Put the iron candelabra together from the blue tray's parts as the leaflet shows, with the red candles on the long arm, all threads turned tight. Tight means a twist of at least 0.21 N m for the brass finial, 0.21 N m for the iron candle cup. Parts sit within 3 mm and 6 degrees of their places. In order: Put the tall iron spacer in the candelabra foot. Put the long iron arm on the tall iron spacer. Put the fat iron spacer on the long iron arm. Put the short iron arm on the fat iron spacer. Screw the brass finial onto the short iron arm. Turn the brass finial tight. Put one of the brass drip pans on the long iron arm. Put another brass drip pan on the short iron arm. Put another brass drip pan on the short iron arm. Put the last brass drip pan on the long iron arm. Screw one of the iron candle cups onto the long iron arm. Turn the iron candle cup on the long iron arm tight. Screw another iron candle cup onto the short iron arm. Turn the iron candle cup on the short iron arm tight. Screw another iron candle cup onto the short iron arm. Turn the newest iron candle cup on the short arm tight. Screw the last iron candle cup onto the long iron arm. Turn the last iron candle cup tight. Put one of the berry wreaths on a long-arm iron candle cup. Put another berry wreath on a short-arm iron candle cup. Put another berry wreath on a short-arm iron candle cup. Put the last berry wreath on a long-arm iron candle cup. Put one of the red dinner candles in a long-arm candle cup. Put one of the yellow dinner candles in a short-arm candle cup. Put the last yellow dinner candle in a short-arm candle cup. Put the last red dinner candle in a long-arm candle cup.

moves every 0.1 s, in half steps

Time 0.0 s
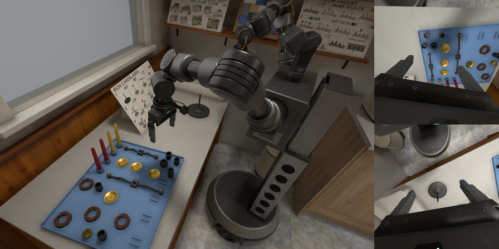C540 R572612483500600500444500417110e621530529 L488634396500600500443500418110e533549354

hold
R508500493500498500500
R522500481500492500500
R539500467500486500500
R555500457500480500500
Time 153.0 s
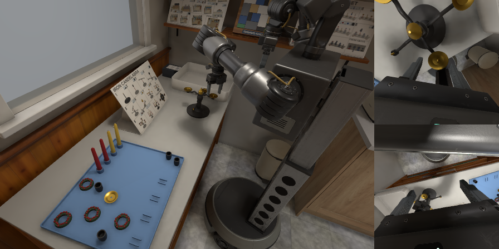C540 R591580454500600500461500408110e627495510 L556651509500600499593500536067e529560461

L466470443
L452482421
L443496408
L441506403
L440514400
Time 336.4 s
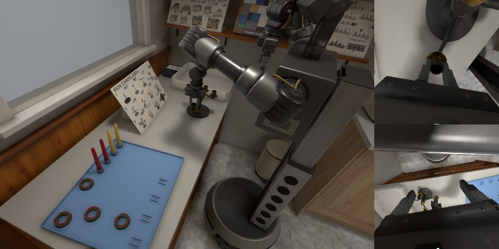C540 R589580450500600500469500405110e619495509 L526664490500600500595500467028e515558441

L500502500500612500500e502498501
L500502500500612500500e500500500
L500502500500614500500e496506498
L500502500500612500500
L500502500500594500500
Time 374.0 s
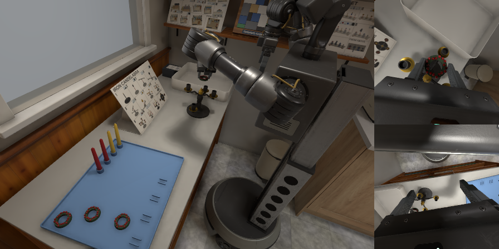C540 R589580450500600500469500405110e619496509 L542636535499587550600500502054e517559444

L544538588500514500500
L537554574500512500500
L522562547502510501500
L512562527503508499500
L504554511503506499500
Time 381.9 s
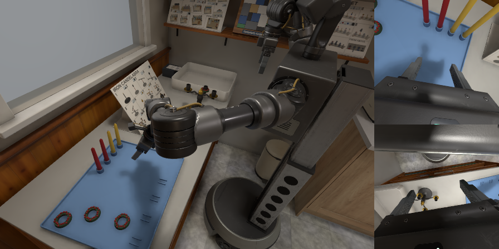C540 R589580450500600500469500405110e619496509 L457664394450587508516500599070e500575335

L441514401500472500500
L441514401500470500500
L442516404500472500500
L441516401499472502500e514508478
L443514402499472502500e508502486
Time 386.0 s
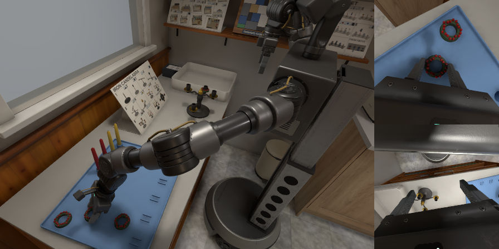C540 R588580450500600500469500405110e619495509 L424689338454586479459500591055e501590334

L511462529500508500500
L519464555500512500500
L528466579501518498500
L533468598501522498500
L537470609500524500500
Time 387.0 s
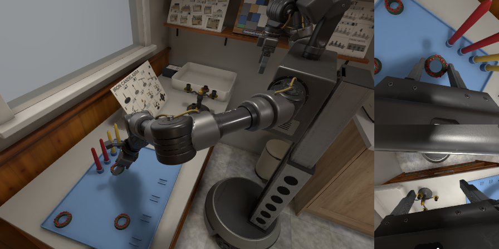C540 R589580450500600500469500405110e619496509 L440672383449586497494500600055e499581337

L544476607499524497500
L544474607500524500500
L545476608500524500500
L547476609500524500500e477482566
L547474609500524500500e480480570
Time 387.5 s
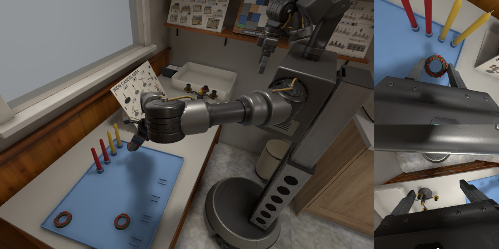C540 R589580450500600500469500405110e619496509 L452666411450586508516500599055e493578351

L548474607500524500500e484482570
L549476605501524498500e485484572
L549474605501526498500e487480578
L551472606500526500500
L552476603500524500500
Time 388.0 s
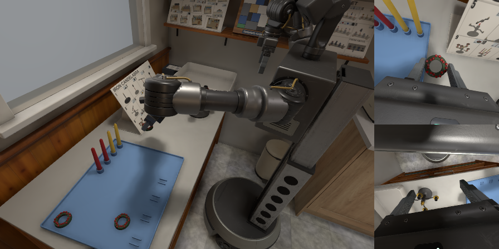C540 R589580450500600500469500405110e619496509 L465659439453586519538500593055e490573371

L553474605500524500500
L553474605500524500500
L552474603500524500500
L555474602501524498500e509482581
L557476602501524498500e514480581
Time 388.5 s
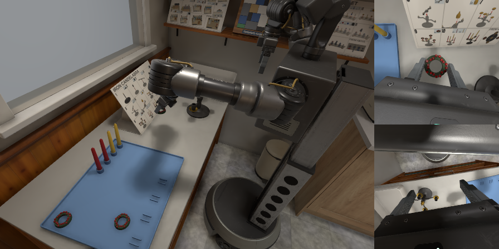C540 R589580450500600500469500405110e619496509 L479653466459587528557500582055e491569393

L557474602502526501500e517482578
L558476601502526501500
L560472601500524500500
L560474600500524500500
L561474598500524500500
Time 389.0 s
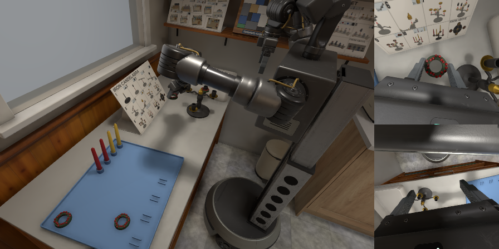C540 R589580450500600500469500405110e619495509 L494646493466587537574500567055e497565414

L561474598500524500500
L561474598502524501500e540488573
L562476596502524501500e544488573
L560482591500524500500e546492569
L553490581500520500500e542500558
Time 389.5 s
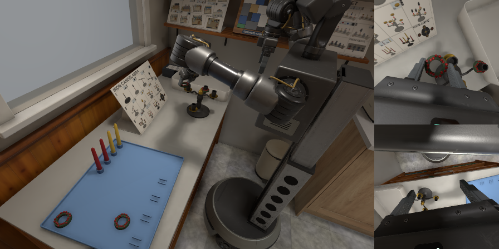C540 R589580450500600500469500405110e619495509 L511640518475587543587501550055e508563433

L541498565502516501500e534504546
L525510538502510501500
L511518518501506498500
L504518506501504498500
L502514501
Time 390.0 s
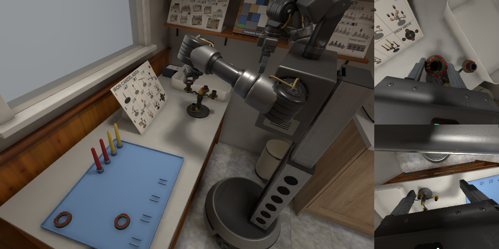C540 R589580450500600500469500405110e619495509 L517643528479587546591500541055e513565441

hold
hold
hold
hold
L498500499
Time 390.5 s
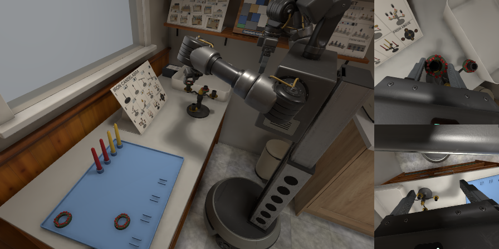C540 R589580450500600500469500405110e619495509 L517643528479587546591500541055e513566441

hold
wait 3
L498500499
L496504498
L498508499
L500510500
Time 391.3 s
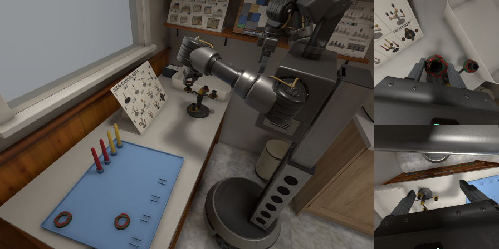C540 R589580450500600500469500405110e619495509 L516644528479587546591500541055e513566440

L500512500
L501512498
L501512498
L498510499
L498510499
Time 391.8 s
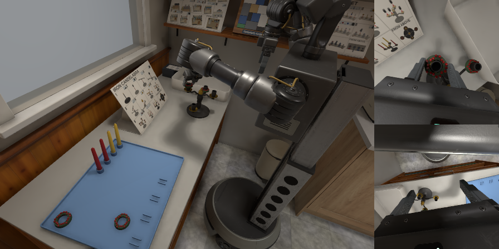C540 R589580450500600500469500405110e619495509 L516647528479587546591500541055e512568441

L500510500
L502512501
L502512501
L500510500
L500510500
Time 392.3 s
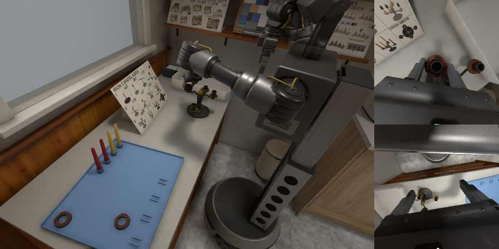C540 R589580450500600500469500405110e619495509 L516650528479587546591500541055e512570441

L500510500
L501512498
L501510498
L500508500
hold
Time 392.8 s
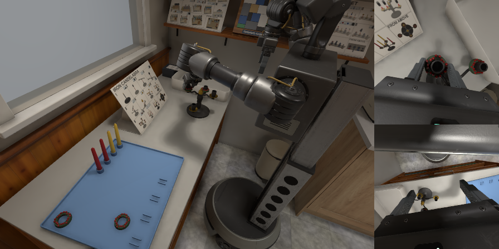C540 R589580450500600500469500405110e619495509 L516653528479586546591500541055e512572441

hold
hold
hold
L500500500500500500515
hold
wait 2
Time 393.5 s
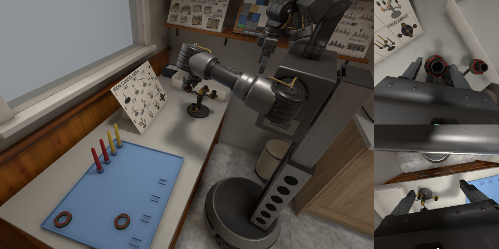C540 R589580450500600500469500405110e619495509 L516653528479586546591500541070e512572441

hold
hold
L502500496
L507494485500496500500
L509486471500494500500
L503484449498488499500
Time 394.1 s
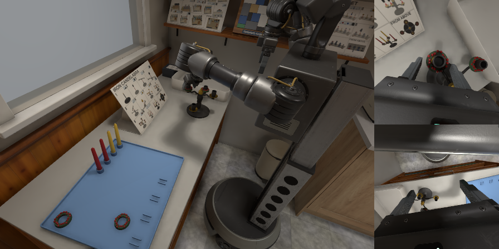C540 R589580450500600500469500405110e619495509 L518651524478586545590500544070e511571439

L495486428496480498500
L480494408496472498500
L467500397496468498500
L457506391496466498500e466486443
L453510391495466498500
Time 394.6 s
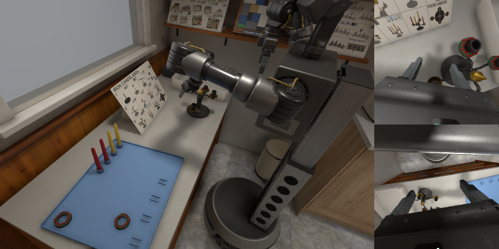C540 R589580450500600500469500405110e619495509 L510651498468588536575500566070e503568427

L450514392495466496500
L447516393495466496500e470500436
L448518391495466496500e477482439
L448516391497464497500e481476439
L450514392497464497500
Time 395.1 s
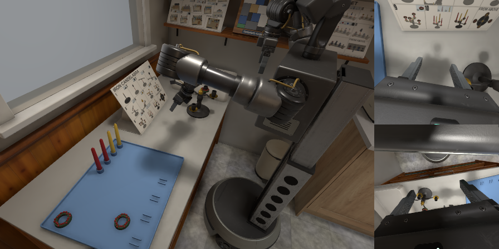C540 R589580450500600500469500405110e619495509 L497655470462590523551499586070e496565410

L453516391497466497500
L454516389497466497500
L454516387497466497500
L457516391498466495500e488504415
L460516390498466495500e492502415
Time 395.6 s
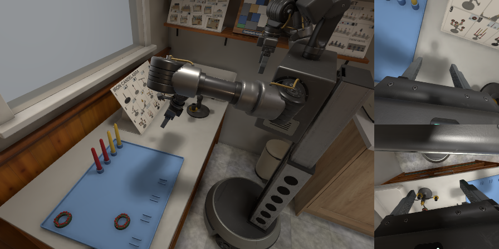C540 R588580450500600500469500405110e619496509 L485659441461592509522499598070e491566388

L462514391497466497500
L462514391497466497500
L461516388500466496500
L462516389500466496500
L464514390500466496500
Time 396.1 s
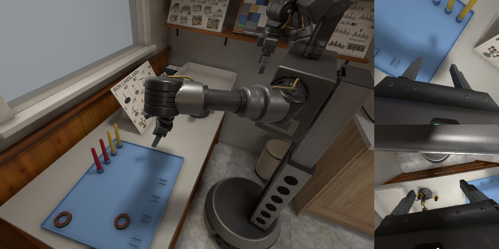C540 R589580450500600500469500405110e619495509 L474663411464593497491500600070e491570364

L466514390500466496500e519510414
L469514389500466496500e523510414
L469514389502466496500e527508420
L471516390502466496500e532512420
L471516388502466496500e532526424
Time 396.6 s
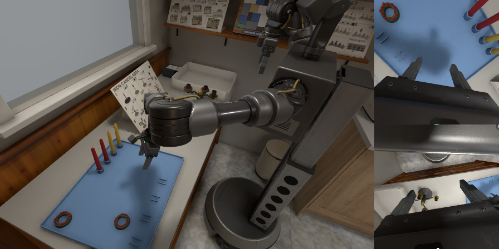C540 R589580450500600500469500405110e619496509 L466667382471595488460500592070e498573341

L474514387501466498500e534522430
L474514387501466498500
L473514389502466496500
L473514389502466496500
L475518390502468496500
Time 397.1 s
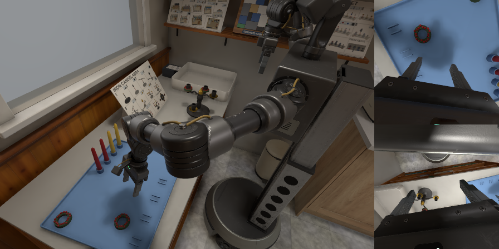C540 R589580450500600500469500405110e619496509 L459671352479596481434500575070e507578325

L478518393503468499500
L482522409503472499500
L485524425501476498500
L490526454501482498500
L495524478500490500500
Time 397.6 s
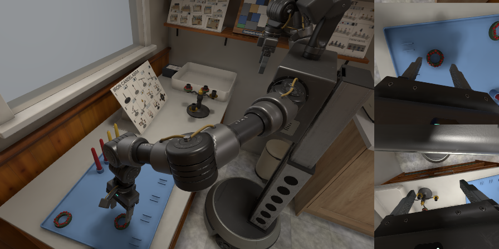C540 R589580450500600500469500405110e619496509 L455678333485597479419500559070e510581320

L499518493
L499510497499498502500
L500504500
hold
hold
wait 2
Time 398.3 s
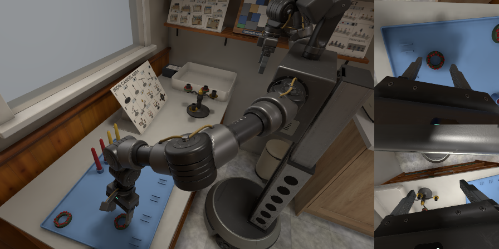C540 R589580450500600500469500405110e619496509 L454680332485596479418500558070e510582320

L501508498
L500518496
L500528496
L499532497
L498530499
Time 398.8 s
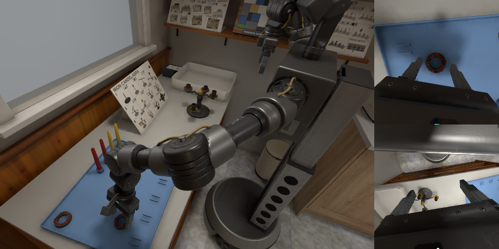C540 R589580450500600500469500405110e619496509 L454686332485596479418500558070e509584322

L500526500
L500518500
L500512500
L502506501
L502502501
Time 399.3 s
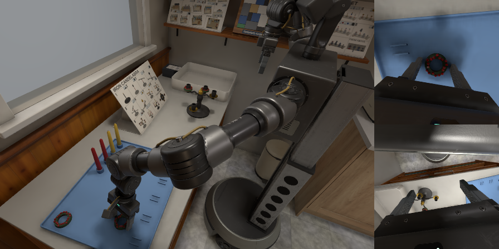C540 R589580450500600500469500405110e619496509 L454690332485596479419500558070e508586323

hold
L500500500500500500475
hold
hold
hold
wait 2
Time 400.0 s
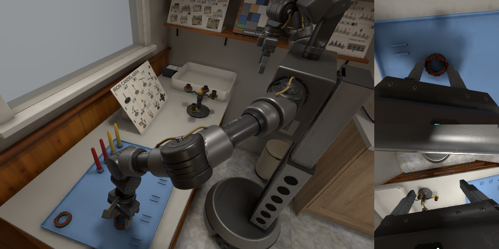C540 R589580450500600500469500405110e619496509 L454690331485597479418500558054e508586323

L500484504500502500500
L502470510500506500500
L504464530500514500500
L507466553500522500500
L508468578500528500500
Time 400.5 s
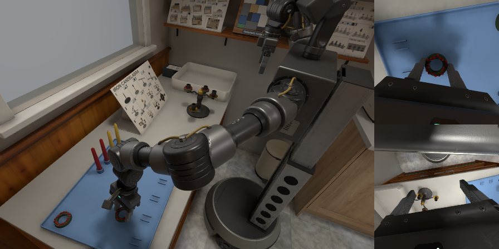C540 R589580450500600500469500405110e619496509 L455684338483596480424500566054e509583322

L508470598500534500500
L512474609500538500500
L515476612501538498500
L518476611501538498500
L519476609500538500500
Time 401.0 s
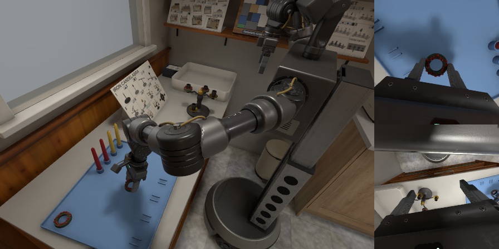C540 R589580450500600500468500405110e619496509 L458677365477597487450500587054e503581329

L520476610500540500500
L523476609500538500500
L527476611500538500500e470484561
L532476609500538500500e470484566
L534476605501538498500e475482565
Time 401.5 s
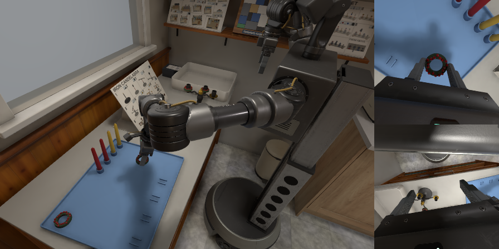C540 R589580450500600500469500405110e619495509 L465670394474596495483500599054e496578344

L537476607501540498500
L538476605500538500500
L543474605500538500500
L544476601500538500500
L549474601500538500500
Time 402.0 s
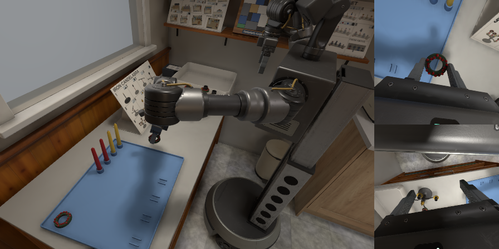C540 R589580450500600500469500405110e619496509 L476664421474596505519500598054e491574363

L553474601500538500500e491480579
L554476599500538500500e494478576
L557476598501540498500e500480583
L560476595501538498500e503484580
L564474592500538500500e507484582
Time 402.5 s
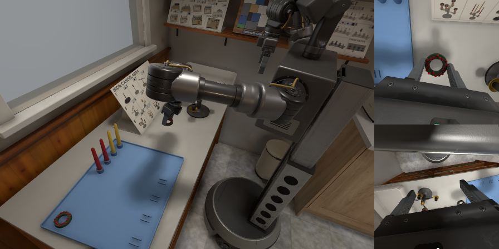C540 R589580450500600500469500405110e619495509 L490657447478597513551500586054e490569384

L566476591500538500500e511480582
L569474590500540500500
L572474588502540501500
L576476585501538498500
L576476585501538498500
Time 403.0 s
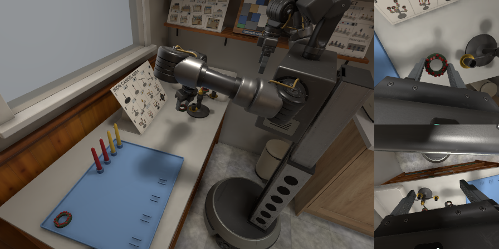C540 R589580450500600500469500405110e619496509 L509651471483596520578500562054e494564406

L576476580500538500500
L579476577502538501500
L583476575500538500500e536482571
L583476573500538500500e542478572
L586476572500538500500e547480572
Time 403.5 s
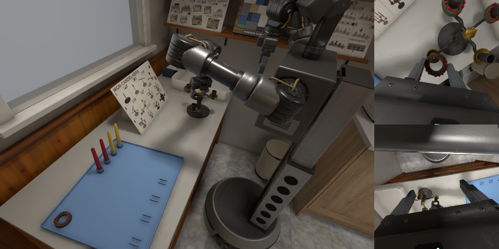C540 R589580450500600500468500405110e619495509 L530645491491597525595501531054e504560426

L586478572501538498500e548488568
L585480569501538498500e552488565
L583484564502536501500
L573492553502530501500
L560500542501524498500
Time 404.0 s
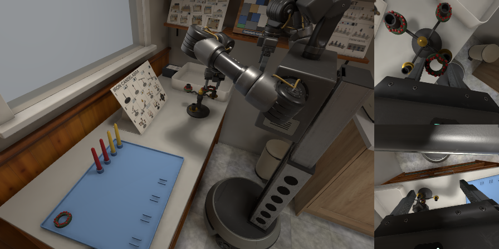C540 R589580450500600500469500405110e619495509 L552640508500596526600501499054e518557443

L536512527501516498500
L517520512500510500500
L503518503
L500510500
L500506500
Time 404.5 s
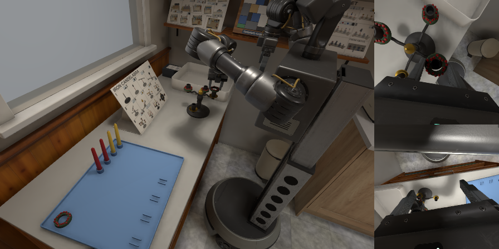C540 R588580450500600500469500405110e619495509 L557644512502597526600500491054e521560447

hold
hold
hold
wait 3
L501500498
L500502496
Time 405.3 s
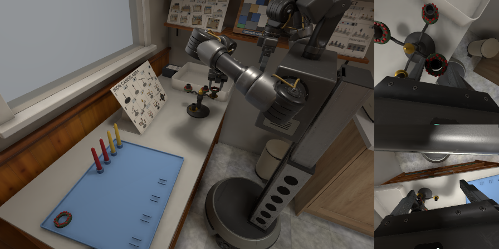C540 R589580450500600500469500405110e619495509 L557644512502597526600500491054e521560447

L499506497
L498510499
L500512500
L500512500
L500512500
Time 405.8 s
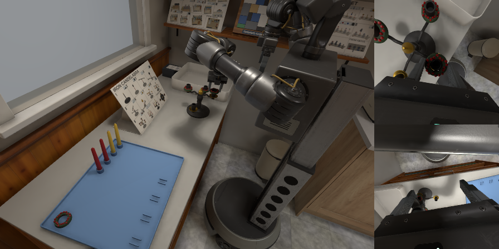C540 R589580450500600500469500405110e619495509 L557647512502597526600500491054e520562447

L500510500
L501510498
L501510498
L500512500
L500512500
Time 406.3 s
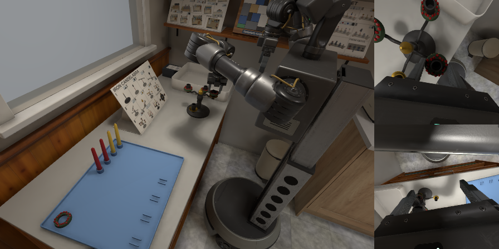C540 R589580450500600500469500405110e619495509 L557650512502597526600500491054e520564448

L500512500
L500510500
L500510500
L500510500
L500512500
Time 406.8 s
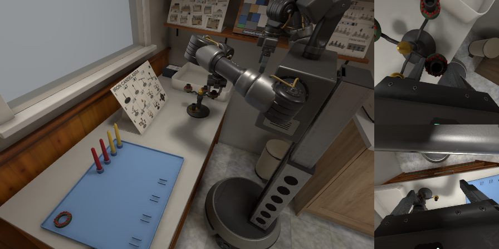C540 R589580450500600500469500405110e619495509 L557653512502597526600500491054e520566448

L501510498
L503506499
hold
hold
hold
L500500500
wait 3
L500500500500500500516
